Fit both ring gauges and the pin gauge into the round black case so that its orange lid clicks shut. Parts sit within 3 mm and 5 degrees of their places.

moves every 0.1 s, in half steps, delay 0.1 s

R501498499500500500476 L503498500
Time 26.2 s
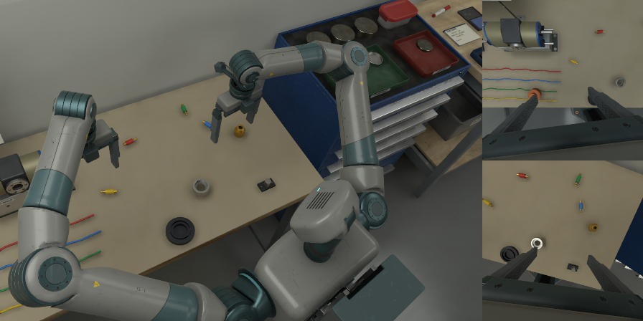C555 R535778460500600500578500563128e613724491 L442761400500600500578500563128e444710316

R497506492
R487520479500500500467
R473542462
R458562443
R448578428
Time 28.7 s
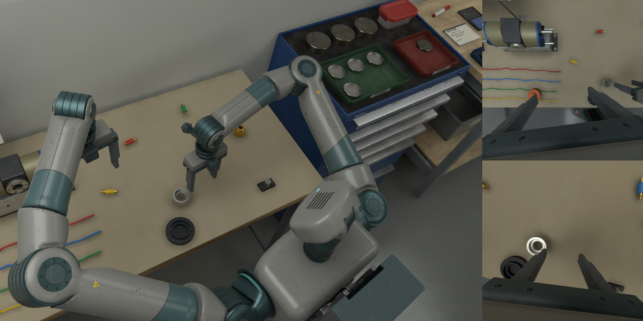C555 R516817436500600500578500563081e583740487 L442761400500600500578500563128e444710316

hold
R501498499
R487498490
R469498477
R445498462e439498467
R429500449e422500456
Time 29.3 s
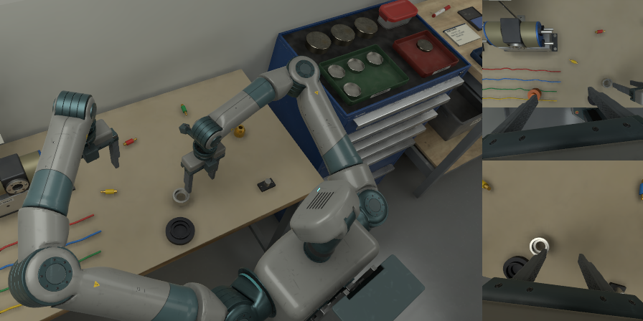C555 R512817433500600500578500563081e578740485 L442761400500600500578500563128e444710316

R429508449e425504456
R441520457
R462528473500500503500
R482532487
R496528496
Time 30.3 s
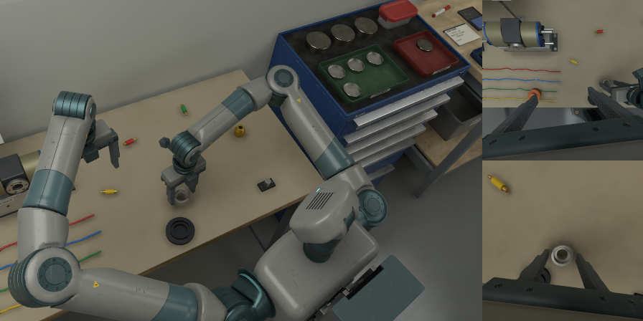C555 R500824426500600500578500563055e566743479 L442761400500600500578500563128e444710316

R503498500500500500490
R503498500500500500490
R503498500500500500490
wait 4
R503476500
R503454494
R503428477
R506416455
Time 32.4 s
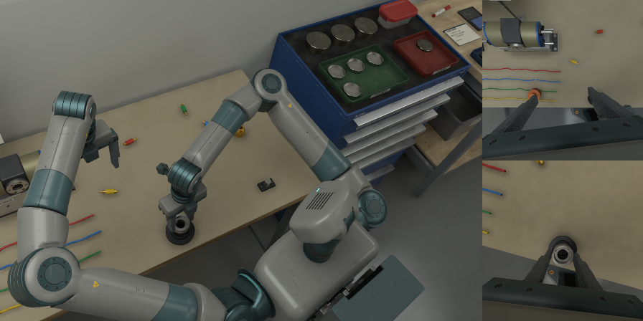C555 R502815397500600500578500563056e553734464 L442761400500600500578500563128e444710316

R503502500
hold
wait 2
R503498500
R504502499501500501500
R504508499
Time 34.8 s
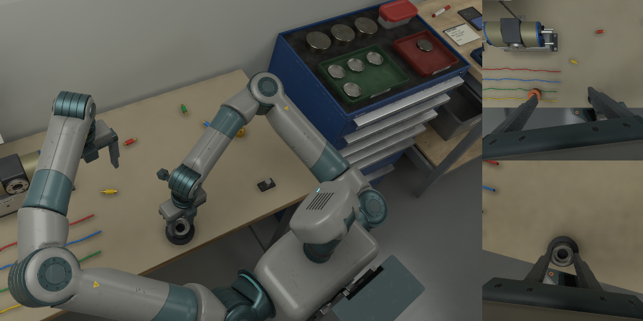C555 R502819398500600500578500563056e552736464 L442762400500600500578500563128e444710316

R504470499
R504478499
hold
R503492500
hold
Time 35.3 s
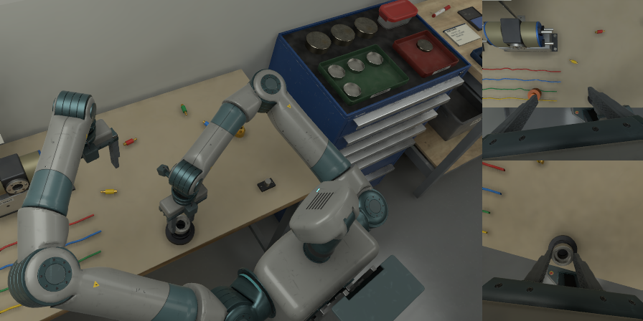C555 R502816397500600500578500563056e553734464 L442761400500600500578500563128e444710316

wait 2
R503492500490500493500
R503488500483500486500
R501490501482500484500
R501496501
R503500500493500496500
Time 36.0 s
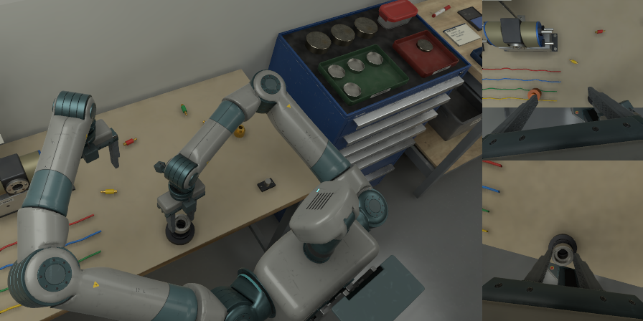C555 R502815397506600493578500563056e553738466 L442761400500600500578500563128e444710316

hold
R504500499
hold
hold
hold
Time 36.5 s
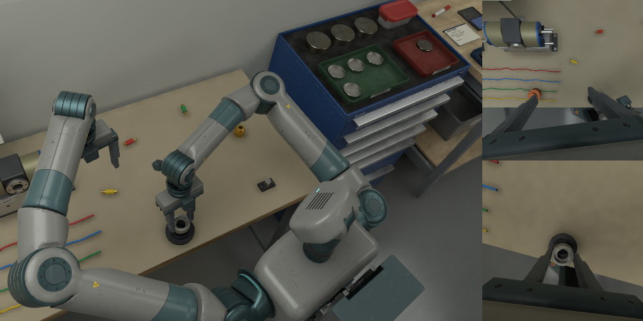C555 R502815398507599491578500563056e554739467 L442761400500600500578500563128e444710316

hold
R503502497
R503508497
R503514497
R501518499
R503520500e494508497
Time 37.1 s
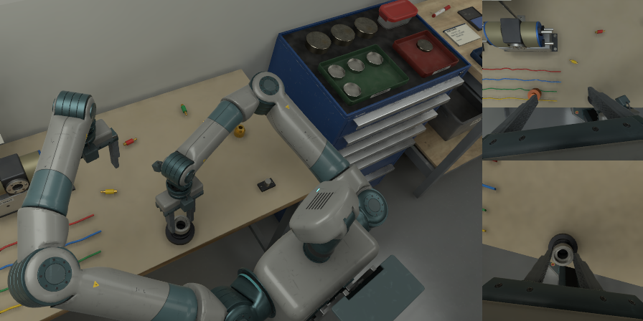C555 R502817397507599491578500563056e553741467 L442761400500600500578500563128e444710316

R503522500
R503522500
R503520500
R503518500
R503514500
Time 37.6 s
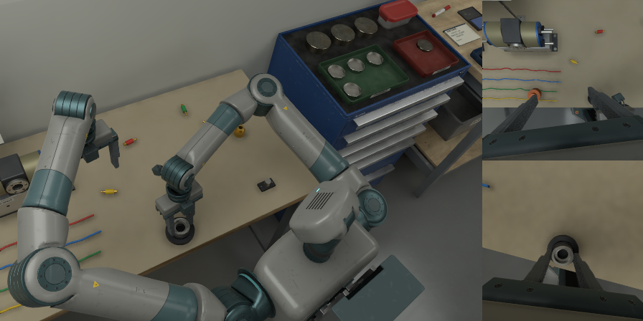C555 R502822397507599491578500563056e552742467 L442761400500600500578500563128e444710316

hold
hold
hold
R503500500500500500523
R503494500
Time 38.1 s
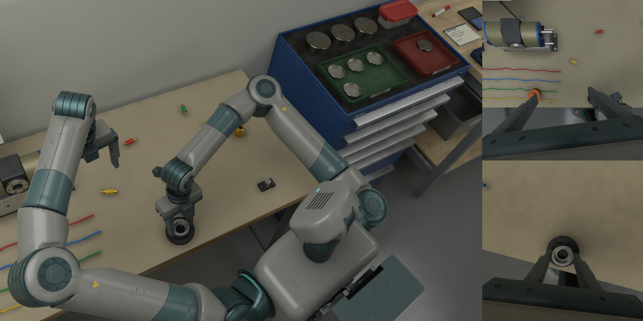C555 R502823397507599491578500563057e552743467 L442761400500600500578500563128e444710316

R503476500
R504454504500500500487
R513436524501504501500
R525428548503508500474
R539438579504514501500
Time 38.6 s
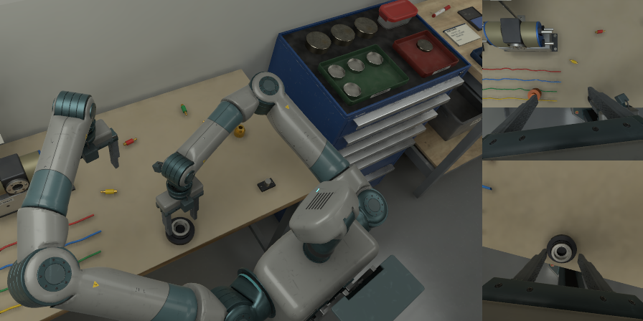C555 R503815400507599492579500562079e555739468 L442761400500600500578500563128e444710316

R552454606504516501500
R559474622504518501500e606484575
R562486630504518501500e610494574
R565494633504518501500e611502570
R565498633504518501500e613508565
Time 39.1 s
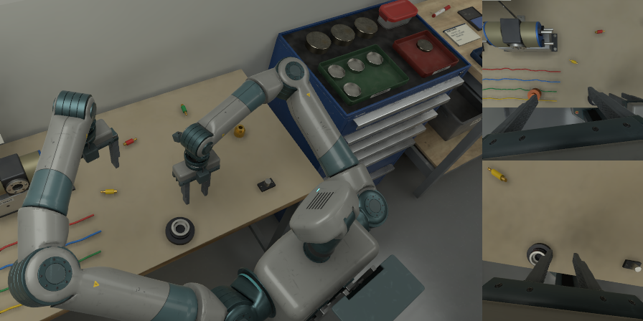C555 R513810423505600493585500552053e575735482 L442761400500600500578500563128e444710316

R565498633504518501500e616510560
R565500633503518500500e614512553
R565498633504518501500
R563498635506518500500
R566498635506518500500
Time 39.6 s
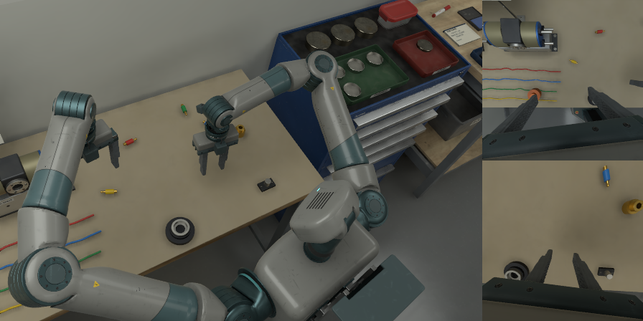C555 R525810449503600495591500541053e599737493 L442761400500600500578500563128e444710316

R565498633506520500500
R565500633504520501500e605516523
R563500635504518501500
R565500633504518501500
R565500633507518501500
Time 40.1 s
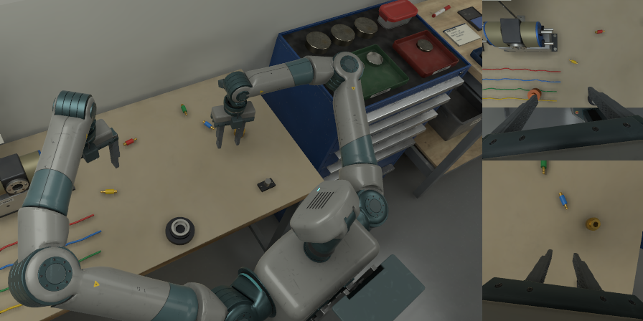C555 R537810476501600497596500529053e619741498 L442761400500600500578500563128e444710316

R560508626507518501500
R555514615506516500500e564520504
R542522588504514501500
R529526558503510500500
R515524530
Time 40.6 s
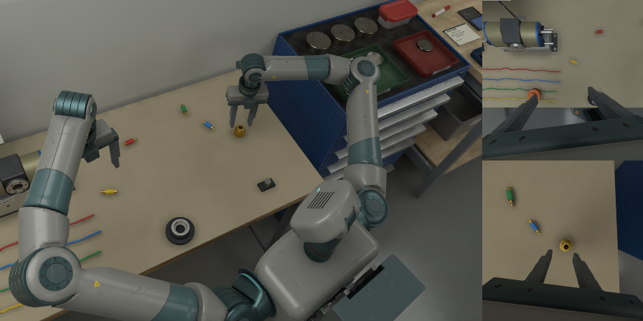C555 R547813497500600499598500519053e632745499 L442761400500600500578500563128e444710316

R508520511
R503514503
hold
hold
R501500499
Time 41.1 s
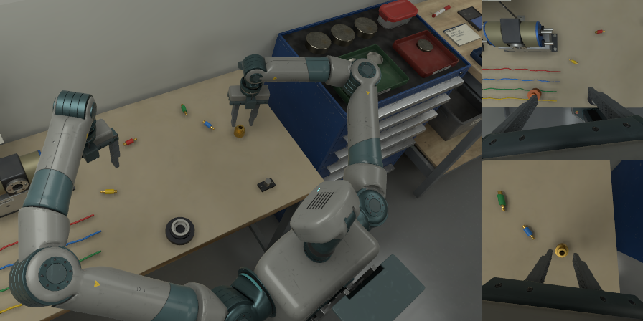C555 R548816498501600500598499518053e633747499 L442761400500600500578500563128e444710316

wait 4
R500498497
hold
hold
R500516497
R500532497501500501500
R500542497
R500538497
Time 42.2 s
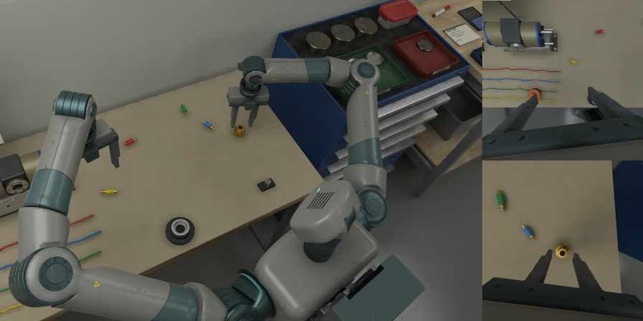C555 R548819498500600500598499518053e633749499 L442761400500600500578500563128e444710316

R500528497
R501516499500500500460
R501506499500500500460
R501500499500500500460
R501498499499500501490
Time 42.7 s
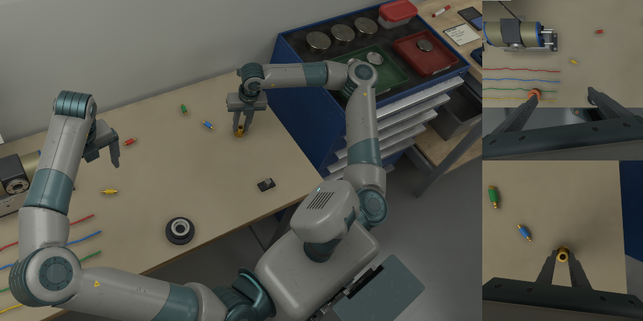C555 R547823498500600500598500518028e632750500 L442761400500600500578500563128e444710316

R501498499499500501490
R501498499500500500490
hold
hold
hold
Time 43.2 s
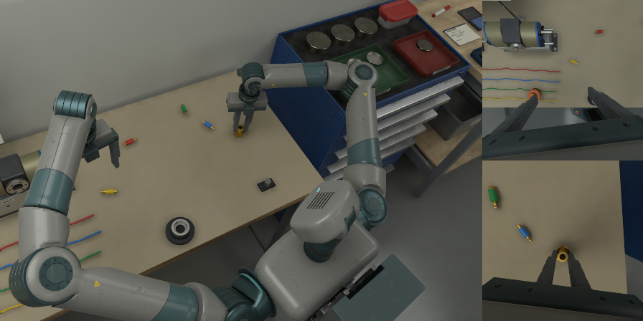C555 R547823498500600500598500518028e633750500 L442761400500600500578500563128e444710316

hold
R501474499 L520490509507502496479
R500450497497500503500 L538480519513504490460
R499418490490500513500e524472493 L564466533523506483466
R497396483482502524500 L582454543530508476474
R497384475473502532500 L595446550534510472500e497504494
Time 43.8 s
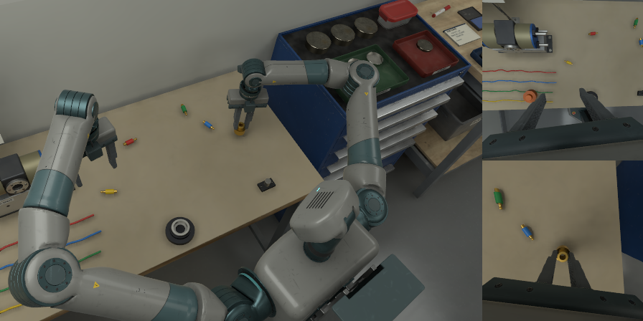C555 R547816497497600498598503518028e636747499 L448758403506600507579491561071e444711315

R497378469467502538500 L602442554535510470500e496506496
R499378465466502539500 L602442557537510469500e494506497
R500378460464502541500 L602442557537510469500e493510499
R499378456464502541500 L603442556537510469500e492514500
R502378453466502539500 L602440554537510469500e490516504
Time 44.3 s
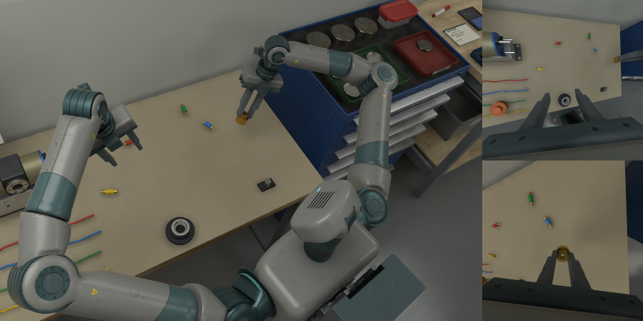C555 R547793491472593477594531513028e650747497 L467748414526592529578462550064e443712314

R502376453466502539500 L603440553537510469500e489518506
R502376453466502539500 L600438553538510468500e487520507
R502376453463502539500 L600436553538510468500e487520510
R503376455463502539500 L600436553538512468500e487522516
R504374456464502541500 L599436551537512469500
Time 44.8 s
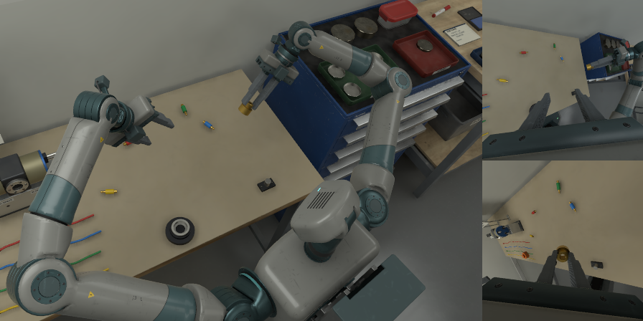C555 R547770482449575457583556501028e660749494 L487736425546575547570437533064e441714315

R504374456464502541500 L600436550537510469500
R504372456464502541500 L600436550537510469500
R504372456464502541500e533516490 L599434548538510468500e486524534
R506372458464502541500e530512490 L599434548538510468500
R509372458466502539500 L596434548538510468500
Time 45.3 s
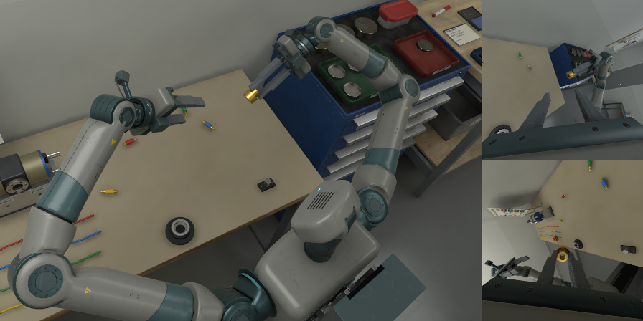C555 R547745474432547444564575484028e668752492 L506724436562551559557419510064e439718320

R509370458464502541500 L597436547537510469500
R506372458464502541500 L596438548537510469500
R500374455464502541500 L593444548537510469500
R495380452466502539500e506514500 L588452546534510472500e491542582
R485402453470502532500 L571466537528508477500e494538574
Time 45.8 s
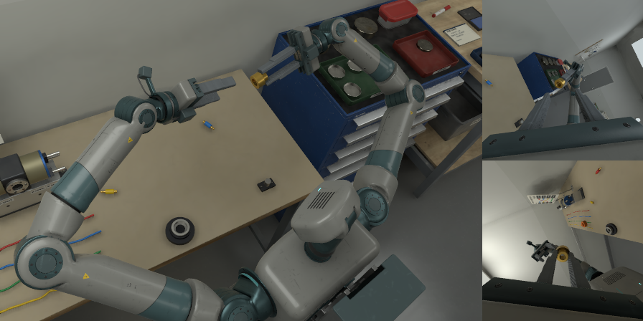C555 R548721466423513438542583464028e672755491 L525712446574522563539409486064e437724333

R480428457476500527500 L552478527523506483500e497532559
R479458467484500518500 L534488517e498524541
R482478476 L520494511
R486490483 L511498506
L507498501
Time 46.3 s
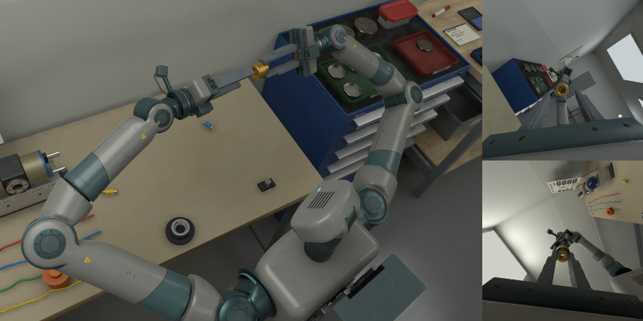C555 R544709460422493438530583453028e670757492 L534709451578508563530408474064e437727341

hold
hold
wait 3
R499496496
R497496494 L500498494
hold
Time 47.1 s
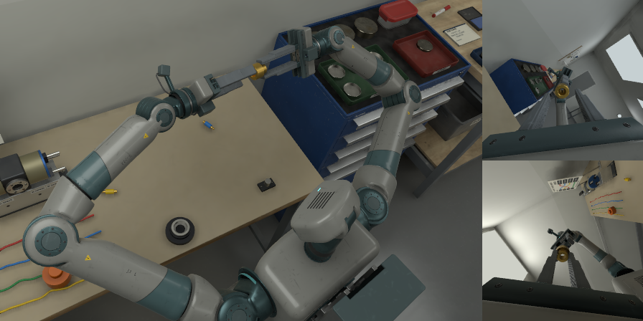C555 R544709459422493438530583453028e669756492 L535709452578508563530408474064e437727341

hold
L500498494
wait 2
L513500507
L523502517
L530504524500502500500
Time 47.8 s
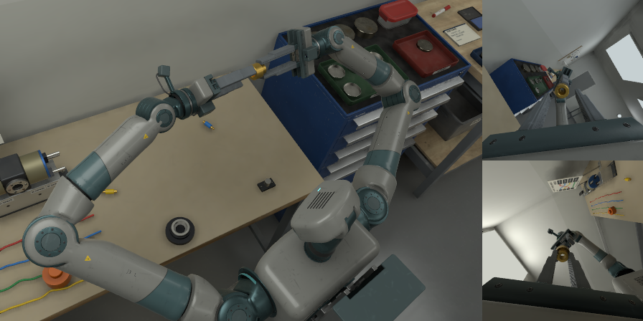C555 R543709459422493438530583453028e669756492 L535709452578508563530408474064e438727342

L528502523
L520500517
L513498507500500500460
L506500500500500500460
L501498496500500500460
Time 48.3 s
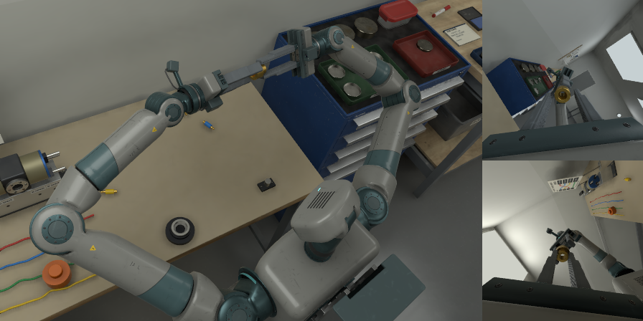C555 R543709459422493438530583453028e669756492 L540709456578508562530408474039e440726347

L499500496500500500490
L499500496500500500490
L499498496500500500490
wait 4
R503498497500500500526
R504498499 L497500494
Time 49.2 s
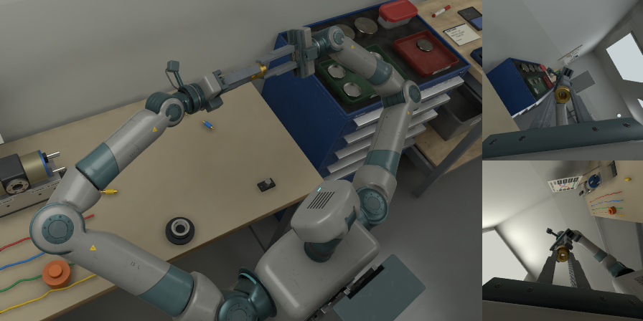C555 R543709459422493438530583453028e669756492 L540709456578508562530408474040e440726347

R514500506 L485504482496500507500
R524500516 L468508465491500514500
R537502526 L452534446484502524500e493480439
R547500533 L447562429479502532500
R544496533 L447592423474502537500
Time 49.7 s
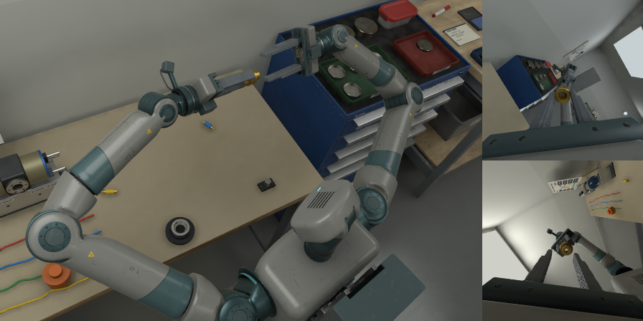C555 R548710463422493438530583453054e673758491 L534714450577520560540410480040e439723339

R535494527 L451608422472504539500
R521494516 L455620423470504541500e500484443
L456624425470504541500e504480451
R504498501 L459624425472504542500
L461622423472504542500
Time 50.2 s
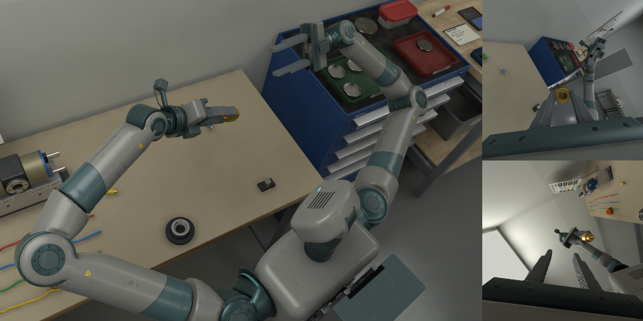C555 R553709467422493438530583453054e675759489 L525737435568551552562422495040e439719327

L459624425472504542500e509480472
R500498497 L458624423470502541500e510480476
L458622423470502541500e513478482
L458620423470502541500e513478490
L455620423470504544500e513478496
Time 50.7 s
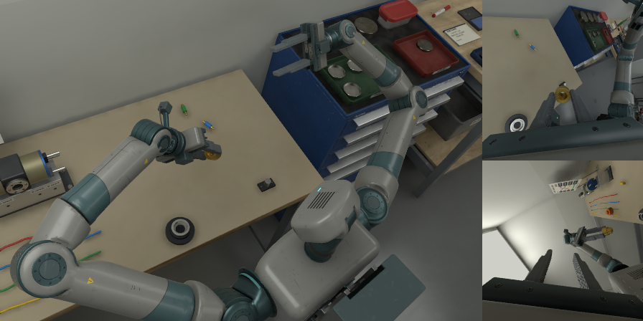C555 R553709467422493438530583453054e675759489 L517762421551577538581443507040e441715322

L455620423470504544500e513478504
L455620423470504544500e514478511
L455618423472504542500e515476518
L456618425470504541500e517474531
L458618429470504541500e518474547
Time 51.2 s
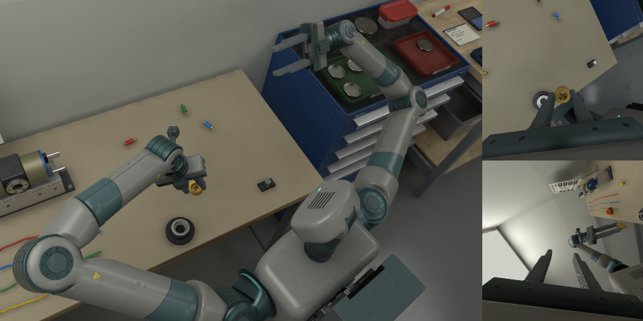C555 R553709467422493438530583453054e675759489 L508786407527594519595470514040e444711323

L463616438472504539500e524474567
L469612449473504538500
L479594465479502532500
L487572479484502524500
L494546489490500516500
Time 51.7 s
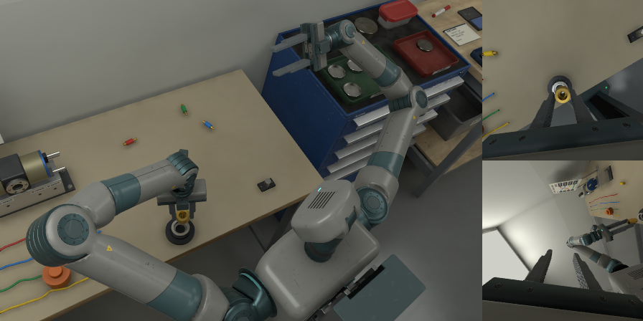C555 R553709467422493438530583453054e675759489 L502808398503600502599496515040e448707338

L497528494
L499514496
L499508496
hold
hold
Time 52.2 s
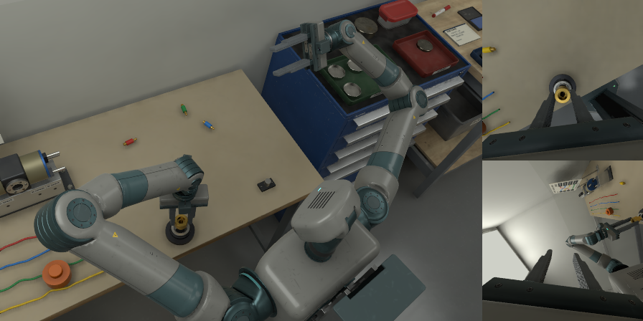C555 R553709467422493438530583453054e675759489 L502812397500600500599500515040e449707342

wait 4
L501496499
hold
hold
L500498497
L499502496
L499508496503500500500e500502500
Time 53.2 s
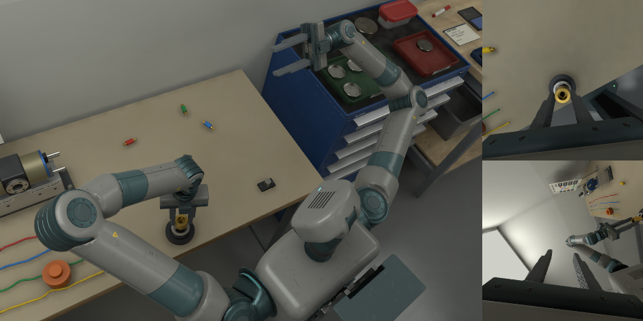C555 R553709467422493438530583453054e675759489 L502812398500600500599500515040e449707342

L499514496e499504504
L500518497e499506510
L500520497e497510514
L500522497e497512514
L500522497
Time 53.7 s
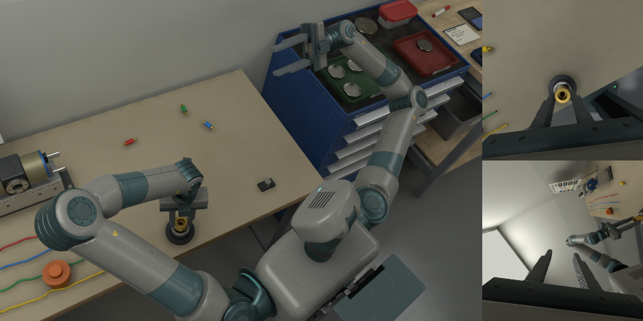C555 R553709467422493438530583453054e675759489 L502815397500600501599500515040e449708344

L500522497
L500522497
L500520497
L500514497
L500508497
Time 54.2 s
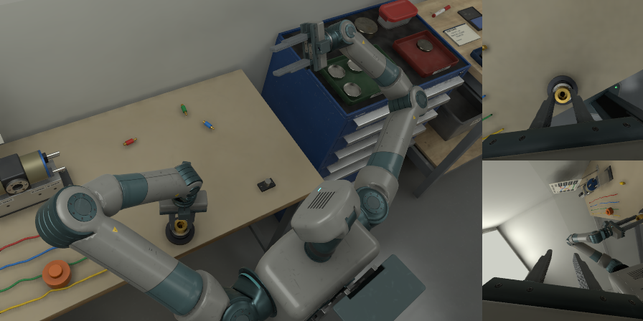C555 R553709467422493438530583453054e675759489 L502820397500600501599500515040e448711346

hold
hold
hold
L500496497500500500523
L500492497
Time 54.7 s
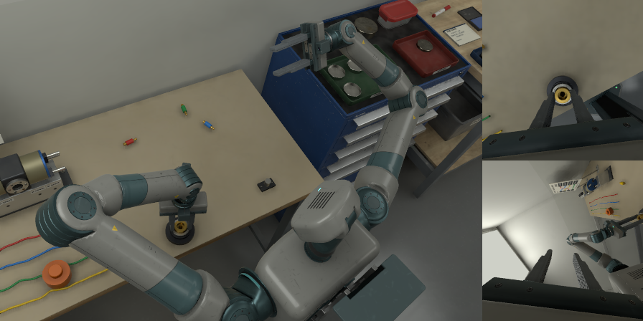C555 R553709467422493438530583453054e675759489 L502821397500600501599500515040e448711347

L503474500
L510456504500500500483e513476490
L534444520e531464514
L562446540e551458551
L592460561e569460592
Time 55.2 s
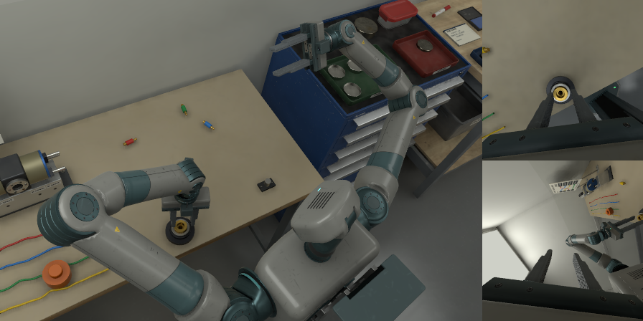C555 R553709467422493438530583453054e675759489 L506814400500600501599500515046e452706348

L611474575e583468618
L621488582e594476629
L626494584e597486629
L628498584e601494625
L628498584500500497500e603502618
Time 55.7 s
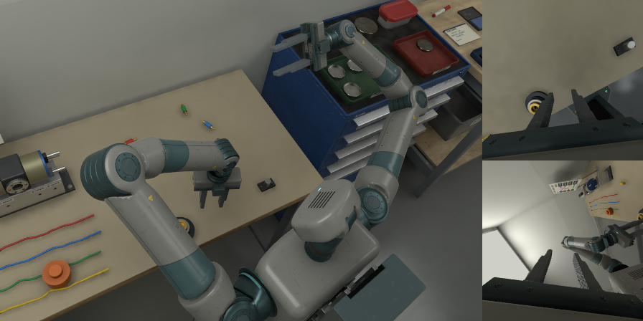C555 R553709467422493438530583453054e675759489 L528810416499600500599501515046e470700372

L628500584e606510609
L628500584e607516602
L628500584e607520597
L626500584e609526590
L623506581501502499500e606530584
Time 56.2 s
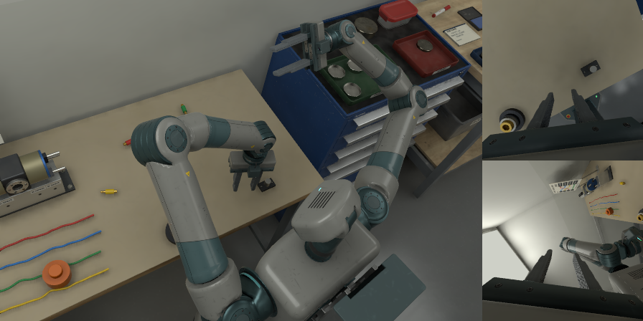C555 R553709467422493438530583453054e675759490 L554811433500600499599501515046e492702392

L614512575e602536577
L590522560
L563528541
L534528523
L514522509
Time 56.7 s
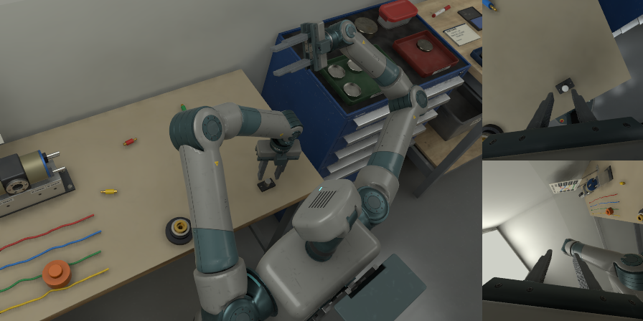C555 R553709467422493438530583453054e675758490 L571815445500600499599500514046e507709404

L504514501
hold
L500504497
hold
hold
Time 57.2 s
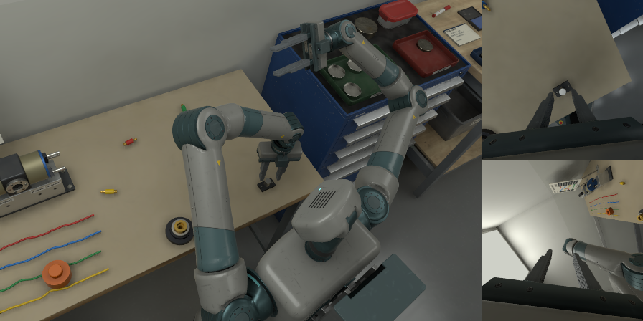C555 R553709467422493438530583453054e675759490 L571817445500600500599500514046e508710405

hold
L499514499
L499528499
L500538497
L500536497
L500524497
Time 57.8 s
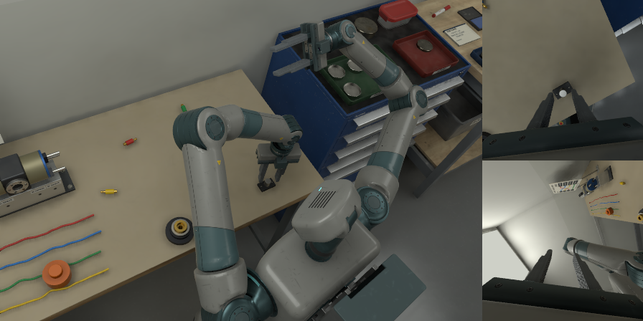C555 R553709467422493438530583453054e675759490 L571821445500600500599500514046e508712406

L499514499501500501460
L499504499501500501460
L500500497500500500460
L500498497500500500480
Le506498500
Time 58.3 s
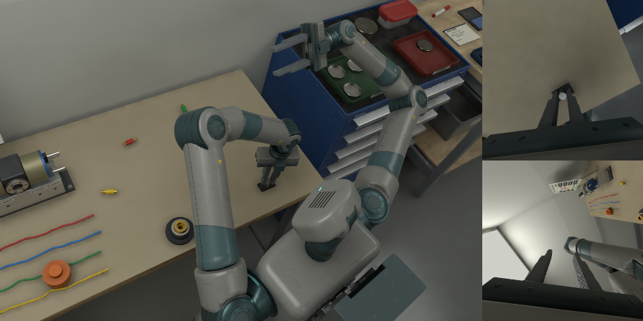C555 R553709467422493438530583453054e675759490 L571824445500600500599500514020e509713407

hold
hold
hold
hold
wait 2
L500482497
